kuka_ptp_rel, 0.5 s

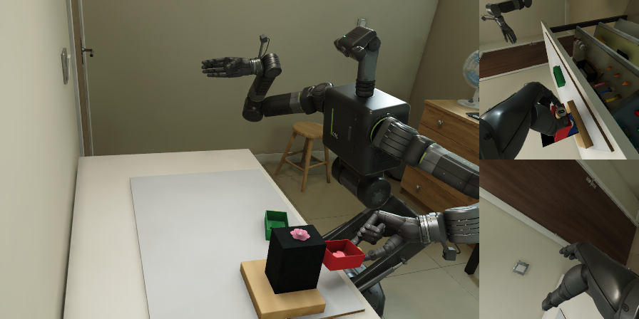R joints 66 43 -16 136 21 -96 136, 522 -253 1169, 87 49 -1, 49 -86 -14, 96, tips 15 -12 123, 21 106 124, 4 106 125, -13 107 122, -28 104 102. L joints 117 113 -100 97 140 -59 -135, 409 544 939, 86 8 -50, -9 100 0, 9, tips 16 -31 124, 16 -65 125, 6 -45 63, -10 -43 55, -22 -42 50. Torso joints 182. Base. Camera 954 1085 1484, -35 -83 -44, -93 34 10

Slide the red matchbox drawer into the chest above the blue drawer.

L: PTP_REL {A1 0.78, A2 -2.74, A3 -1.91, A4 -2.69, A5 1.76, A6 0.33, A7 -2.23}
L: GRIP(0.0)
